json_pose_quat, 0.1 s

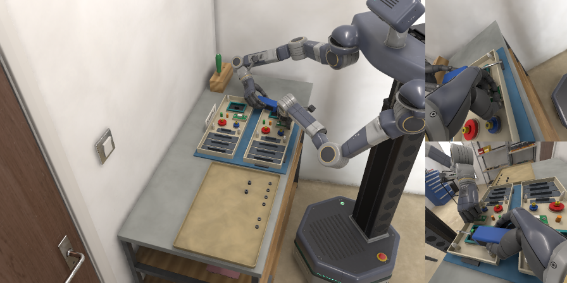R 307 -434 67, -60 51 -62, 64 77 1, 35, tips 17 21 124, 17 71 125, 3 70 125, -13 69 121, -29 67 109. L 257 -279 21, 0 0 -100, 45 89 0, 0, tips 18 -38 106, 19 -57 108, 6 -44 72, -10 -40 63, -21 -40 57. Base. Camera 980 1012 1228, -20 -72 -66, -95 31 -5
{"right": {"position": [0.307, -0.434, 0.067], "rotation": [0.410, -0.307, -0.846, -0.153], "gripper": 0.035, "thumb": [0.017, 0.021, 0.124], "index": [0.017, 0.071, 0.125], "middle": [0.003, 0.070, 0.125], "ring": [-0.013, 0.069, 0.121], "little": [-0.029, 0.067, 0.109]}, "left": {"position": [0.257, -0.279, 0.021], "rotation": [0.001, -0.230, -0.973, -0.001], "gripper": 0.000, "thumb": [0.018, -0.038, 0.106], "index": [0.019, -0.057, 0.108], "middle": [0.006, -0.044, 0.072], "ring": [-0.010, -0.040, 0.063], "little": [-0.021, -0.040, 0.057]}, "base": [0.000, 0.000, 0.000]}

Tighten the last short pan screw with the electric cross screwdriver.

{"right": {"position": [0.307, -0.435, 0.067], "rotation": [0.409, -0.309, -0.845, -0.151], "gripper": 0.020, "thumb": [0.021, 0.075, 0.096], "index": [0.020, 0.041, 0.113], "middle": [0.005, 0.054, 0.119], "ring": [-0.012, 0.063, 0.120], "little": [-0.026, 0.064, 0.109]}, "left": {"position": [0.256, -0.279, 0.021], "thumb": [0.019, -0.047, 0.101], "index": [0.020, -0.047, 0.103], "middle": [0.006, -0.044, 0.069], "ring": [-0.010, -0.040, 0.061], "little": [-0.020, -0.040, 0.056]}}
